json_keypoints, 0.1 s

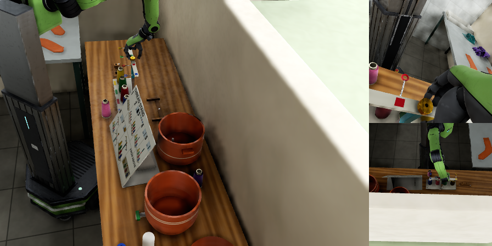R 370 -301 287, 3 -6 -100, -38 92 -6, 35, tips 15 23 125, 26 74 126, 6 73 126, -10 40 66. Camera -953 -1208 1316, 67 28 -69, 47 -88 9
{"arm": {"points": [366.3, -294.5, 406.5, 380.3, -326.7, 288.4, 359.2, -275.8, 285.0], "thumb": [15.1, 23.3, 124.7], "index": [25.5, 74.3, 126.4], "middle": [6.4, 72.7, 125.7], "ring": [-9.8, 40.2, 66.5]}}

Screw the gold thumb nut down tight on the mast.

{"arm": {"points": [365.3, -287.5, 406.4, 379.0, -319.7, 288.2, 357.8, -266.8, 285.1], "thumb": [15.1, 20.6, 124.6], "index": [24.1, 73.4, 125.3], "middle": [6.5, 72.5, 124.8], "ring": [-9.8, 40.4, 66.1]}}
